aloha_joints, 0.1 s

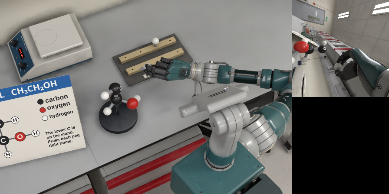R joints 27 72 -46 116 31 32 -17, 520 -134 226, 88 47 -9, -32 72 62, 22, tips 15 27 124, 24 64 126, 6 64 125, -10 42 57, -21 41 52. Torso joints 741. Camera -275 477 1528, 45 -33 -83, -61 -79 -1
[0.471, 1.257, -0.797, 2.021, 0.546, 0.557, -0.289, 0.23, 0.015, 0.027, 0.124, 0.024, 0.064, 0.126, 0.006, 0.064, 0.125, -0.010, 0.042, 0.057, -0.021, 0.041, 0.052, 0.741]

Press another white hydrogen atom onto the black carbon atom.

[0.541, 1.162, -0.887, 1.952, 0.330, 0.757, -0.257, 0.07, 0.016, 0.036, 0.122, 0.023, 0.057, 0.124, 0.006, 0.061, 0.124, -0.010, 0.043, 0.057, -0.021, 0.041, 0.052, 0.742]
